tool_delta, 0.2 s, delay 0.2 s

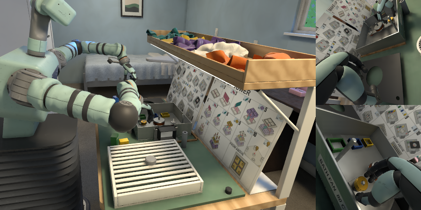R -44 470 957, 0 100 0, 81 0 58, 34, tips 12 16 104, 18 65 105, 3 62 104. L -146 375 1271, 1 100 0, -82 0 57, 19, tips 14 -17 90, 14 -61 92, 5 -36 62. Base. Camera 521, 2 37 93, 100 -4 0

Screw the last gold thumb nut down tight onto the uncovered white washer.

R500500479500500500502t501498501i500499501m500502501 L500500500500500500501t500500500i500500500m500500500 B500500500
